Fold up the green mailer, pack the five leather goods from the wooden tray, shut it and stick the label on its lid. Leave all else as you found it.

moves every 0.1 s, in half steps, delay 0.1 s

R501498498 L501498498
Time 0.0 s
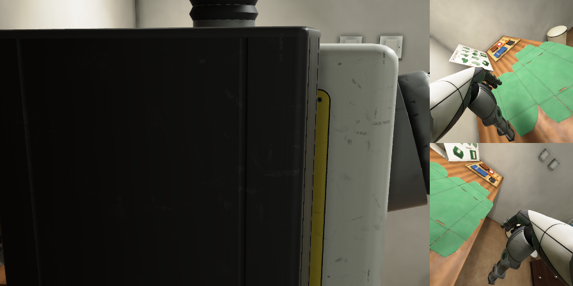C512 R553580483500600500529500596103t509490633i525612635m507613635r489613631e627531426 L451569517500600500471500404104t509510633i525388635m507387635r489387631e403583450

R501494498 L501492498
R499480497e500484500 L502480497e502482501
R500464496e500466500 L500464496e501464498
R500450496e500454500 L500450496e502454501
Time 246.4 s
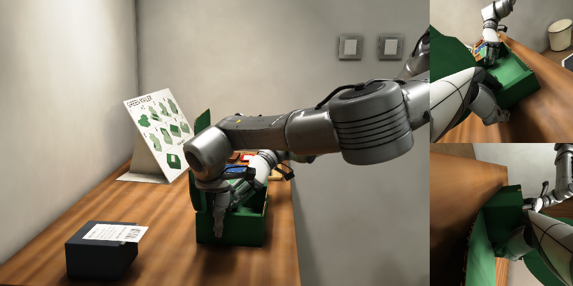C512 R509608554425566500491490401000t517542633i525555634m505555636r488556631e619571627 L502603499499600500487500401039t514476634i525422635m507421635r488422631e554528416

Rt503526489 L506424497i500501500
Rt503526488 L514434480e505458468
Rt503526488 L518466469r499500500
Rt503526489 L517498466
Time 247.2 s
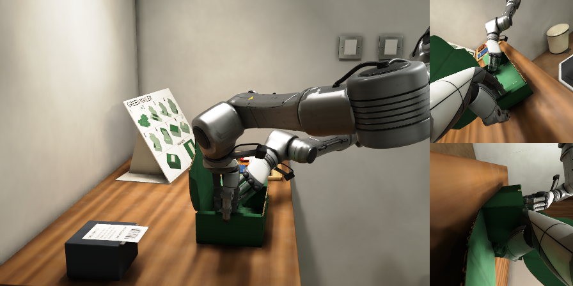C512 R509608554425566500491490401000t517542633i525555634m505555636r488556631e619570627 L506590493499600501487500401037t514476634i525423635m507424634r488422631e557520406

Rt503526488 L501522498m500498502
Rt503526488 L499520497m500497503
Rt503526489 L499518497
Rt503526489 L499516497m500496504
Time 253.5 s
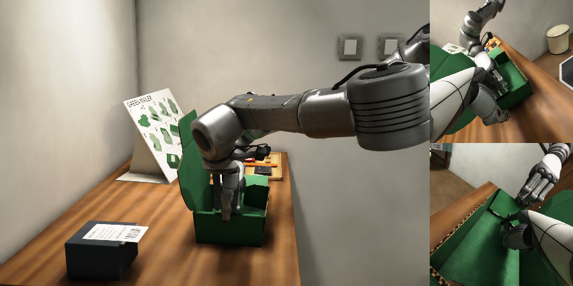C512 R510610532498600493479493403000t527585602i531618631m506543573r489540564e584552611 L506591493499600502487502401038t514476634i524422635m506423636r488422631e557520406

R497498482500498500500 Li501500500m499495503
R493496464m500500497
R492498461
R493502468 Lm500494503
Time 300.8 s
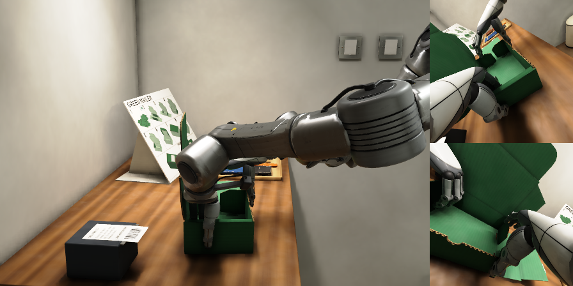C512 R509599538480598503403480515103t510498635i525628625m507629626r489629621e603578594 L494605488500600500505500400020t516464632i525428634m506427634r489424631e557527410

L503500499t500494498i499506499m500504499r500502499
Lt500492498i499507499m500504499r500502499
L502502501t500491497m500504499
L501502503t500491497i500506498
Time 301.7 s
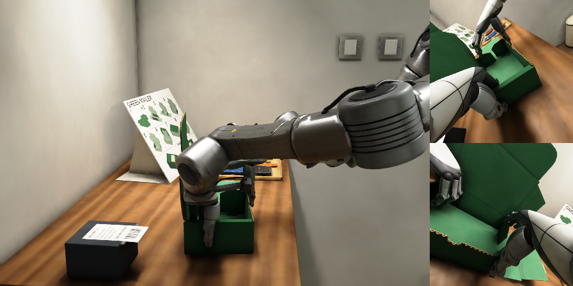C512 R509599538480598503403480515103t510498635i525628625m507629626r489629621e603578594 L494606488500600500505500400005t517458631i524437634m506436634r489428630e557527410

Rt500503501 Lt500483494i499509497m500505499r500501500
Rt501505501 Lt500481493r500502500
Rt501506501 Lt500485494i499507497m500504498r500501500
L502504504t500495498i500502499m500501499
L502506501500502500500t500501500i500499500m500499500r500498500
hold
Lt500501500i500499500m500499500r500498500
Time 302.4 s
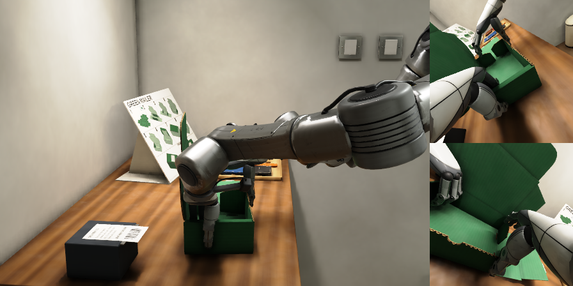C512 R509599538480598503403480515103t510500635i525628625m507629626r489629621e603578595 L494606488499600500504500400007t517459632i524436634m507435634r489429630e557527411

Li500499500m500498500r500498500
Lt500502500i500497500m500496500r500496500
Lt499508500i500493500m500493500r500494500
Lt498511502i500492501m500494501r500496501
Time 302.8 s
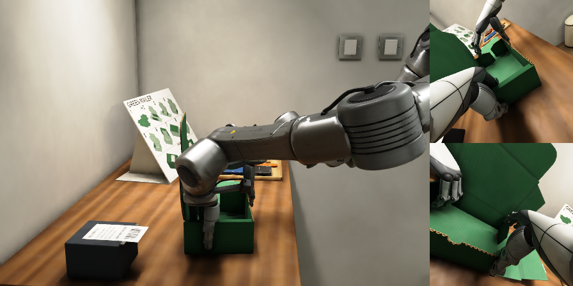C512 R509599538480598503403480515103t510500635i525628625m507629626r489629621e603578595 L494607488500600500504500400013t517461632i524433634m507432634r489425630e557528411

Li500492501
Lr500501501
Li501500500r500502500
L500498500501500503500t500501500i500502500r500502500
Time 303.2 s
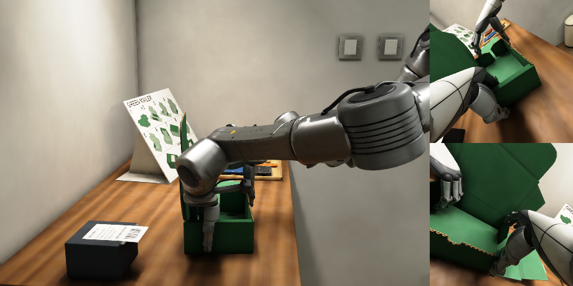C512 R509599538480598503403480515103t510500635i525628625m507629626r489629621e603578595 L494607488500600500504500400030t515471634i524424635m507427635r489423631e557528411

L501496498503500518500i500502500r500502500
L503494499506500534500r500502500
L504492498510502543500m499500500
L502490497514504547500
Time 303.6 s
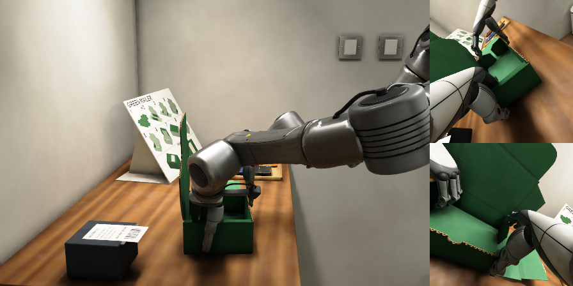C512 R509599538480598503403480515103t510501635i525628625m507629626r489629621e603578594 L493606488483599503503504400030t515472634i525426635m507426636r489425631e560528406

L501492498515504550500m500501500
L503494499513506549500i500501500
L503496502512506546500
L502498501509506544500i500502500
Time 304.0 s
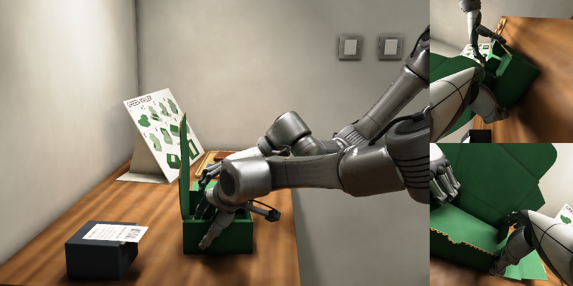C512 R509599538481598503403480515103t510501635i525628625m507629626r489629621e603578594 L492604487451586513497513401030t515472634i525425636m506426636r489426631e569534396

L502500501508506539500
L502500501505504531500
L502500501502502520500
Li500502499
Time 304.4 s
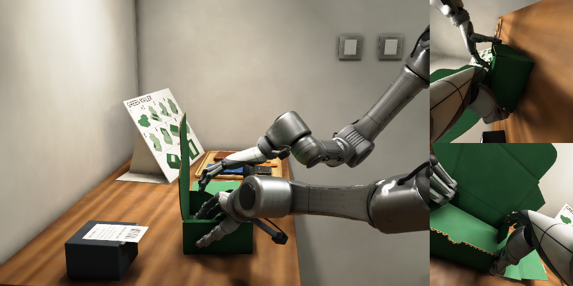C512 R509599538481598503403480515103t510501635i525628625m507629626r489629621e602578594 L492603487432571519490516402030t515472634i525426636m506427636r489426631e580546393

hold
hold
Lt500499500i500501500m500503500r500502500
Lt501496500i499500500m500506499r500505500
Lr500505500
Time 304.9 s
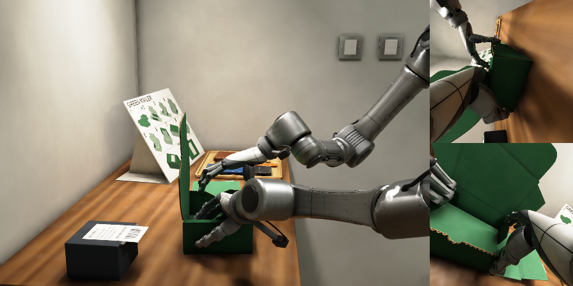C512 R509599538480598503403480515103t510501635i525628625m507629626r489629621e602578594 L492603487431570519489516402029t515472634i525426635m506427636r489426631e581549393

Lt501496500m500501499r500505500
Lt500497500r500505500
Lt500497500r500505500
Lt500497500i501500500r500500499
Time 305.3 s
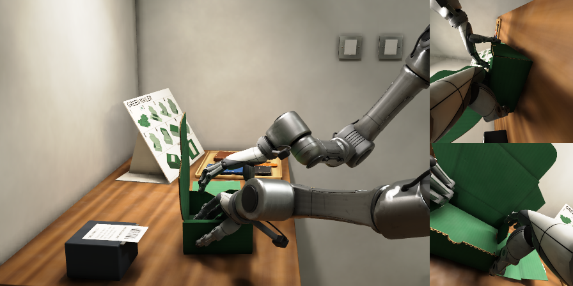C512 R509599538480598503403480515103t510501635i525628625m507629626r489629621e602578594 L492603487431570519489516402024t516467634i524426635m507429635r489432632e581549393

Lt500497500m500500501
Lt500497500m500500501r500500499
Lt500497500m500501500r500501500
Lt500497500m500500499r500500501
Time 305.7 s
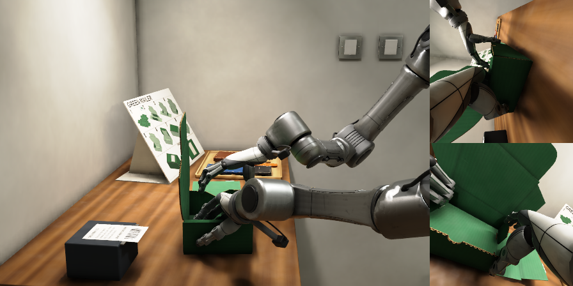C512 R509599538480598503403480515103t510501635i525628625m507629626r489629621e602578594 L492603487431570519489516402020t516463634i525425635m507428636r489431631e581549393

Lt500497500r499500500
Lt500497500r500500499
Lt500497500
Lt500498499i499502500m500501500
Lt501490497i499507499m500504499r500501500
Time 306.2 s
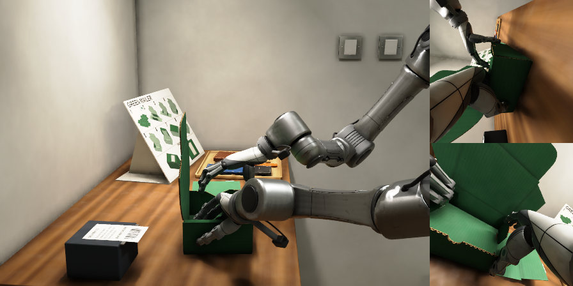C512 R509599538480598503403480515103t510501635i525628625m507629626r489629621e602578594 L492603487431570519489516402017t517460634i525425635m507428635r489430631e581549393

Lt502482493i499512497m500506498r500502500
Lt502480492i499511497m500506498
Lt501481492i499508498m500506498r500503499
Lt501484493i499504499r500504499
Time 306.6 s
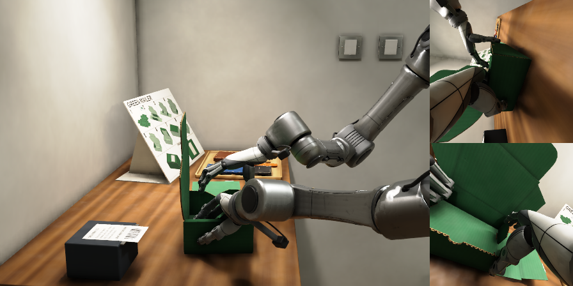C512 R509599538481598503403480515103t510501635i525628625m507629626r489629621e602578595 L491603487431570519489516402005t518455633i524434634m507433634r489432631e581549393

Lt500484493
Lt500483493
Lt500483493i500505499
Lt500483493r500504499
Lt500483493
L501498505t500483493
L501502505t500483493
L501504505t500483493
L502508504t500483493
L502512504t499483493m499503499
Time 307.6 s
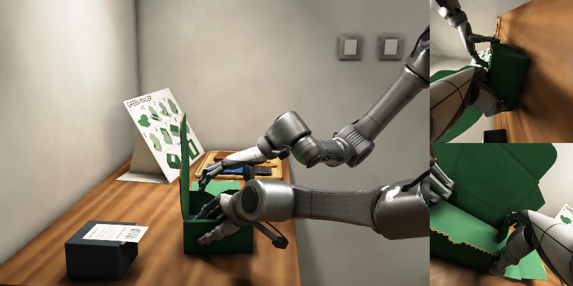C512 R509599538481598503403480515103t510501635i525628625m507630626r489629621e602578595 L491604487431569519489516402005t518455633i524434634m507433634r489432631e581549393

L501514505t499483493
L501516505t499483493
Rt501505501 L502518504t499483493r500504498
Rt501506501 L502520504t499483493
